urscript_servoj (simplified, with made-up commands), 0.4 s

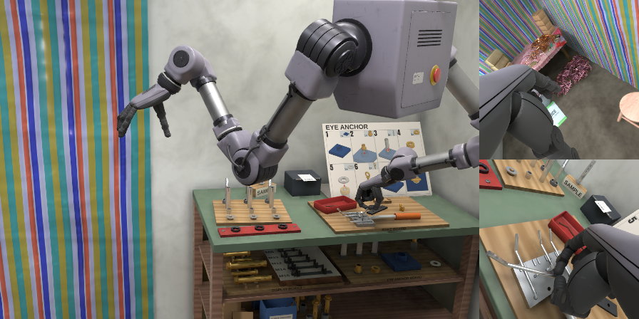R joints -49 19 116 0 -32 22, 204 -347 59, -1 1 -100, 100 -7 -1, 0, tips 15 39 108, 21 52 109, 5 45 63, -12 43 56, -28 40 51. L joints 26 2 115 -26 -109 32, 507 353 383, 5 0 -100, -68 -73 -4, 96, tips 15 12 123, 26 -105 124, 5 -106 125, -16 -106 122, -40 -102 103. Torso joints 766. Base. Camera -596 1169 704, 65 -70 -28, -73 -69 3
right: servoj([-0.8467, 0.3231, 2.0320, -0.0054, -0.5579, 0.3862])
right: rq_move(255)
right: set_thumb([0.015, 0.039, 0.108])
right: set_index([0.021, 0.052, 0.109])
right: set_middle([0.005, 0.045, 0.063])
right: set_ring([-0.012, 0.043, 0.056])
right: set_little([-0.028, 0.040, 0.051])
left: servoj([0.4565, 0.0325, 2.0044, -0.4525, -1.9023, 0.5570])
left: rq_move(0)
left: set_thumb([0.015, 0.012, 0.123])
left: set_index([0.026, -0.105, 0.124])
left: set_middle([0.005, -0.106, 0.125])
left: set_ring([-0.016, -0.106, 0.122])
left: set_little([-0.040, -0.102, 0.103])
set_torso([0.766])
set_base([0.000, 0.000, 0.0000])

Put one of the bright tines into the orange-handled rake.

right: servoj([-0.7333, 0.0218, 1.9541, -0.6192, -0.8749, 1.1891])
right: set_thumb([0.016, 0.044, 0.105])
right: set_index([0.021, 0.047, 0.106])
right: set_ring([-0.012, 0.042, 0.056])
right: set_little([-0.028, 0.040, 0.050])
left: servoj([0.4564, 0.0307, 2.0036, -0.4544, -1.9022, 0.5563])
set_base([0.000, 0.000, -0.0002])
